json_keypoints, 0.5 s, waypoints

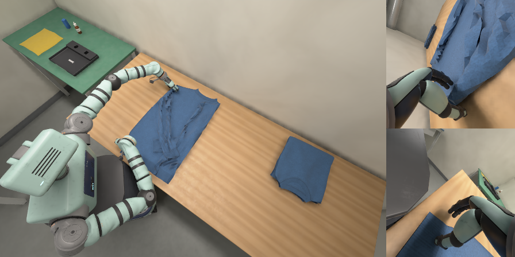R 202 199 26, -1 2 -100, -68 73 2, 54, tips 12 6 104, 17 73 105, 3 72 105. L 584 573 26, 22 14 -97, -67 74 -5, 53, tips 13 -6 104, 17 -72 105, 3 -73 106. Base. Camera 532 -246 1048, 11 42 -90, 97 -23 1
{"right": {"points": [203.9, 197.4, 146.5, 227.4, 172.2, 25.7, 177.2, 226.5, 27.3], "thumb": [12.4, 6.1, 104.2], "index": [17.3, 72.8, 105.3], "middle": [3.0, 72.5, 104.8]}, "left": {"points": [557.7, 556.4, 142.0, 559.5, 600.3, 24.5, 608.8, 545.9, 27.9], "thumb": [12.7, -6.2, 104.5], "index": [17.4, -72.0, 105.2], "middle": [3.1, -72.6, 105.6]}, "base": [0.0, 0.0, 0.000]}

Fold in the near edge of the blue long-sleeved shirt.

{"right": {"points": [203.5, 197.5, 134.7, 227.0, 172.4, 13.9, 176.8, 226.5, 15.5], "thumb": [12.5, 5.9, 104.1], "index": [17.3, 72.9, 105.3], "middle": [3.1, 72.0, 104.9]}, "left": {"points": [558.1, 556.6, 131.7, 559.9, 600.5, 14.1, 609.3, 546.0, 17.6], "thumb": [12.7, -6.1, 104.5], "index": [17.3, -72.2, 105.2], "middle": [3.2, -72.5, 105.6]}, "base": [0.0, -0.1, 0.000]}
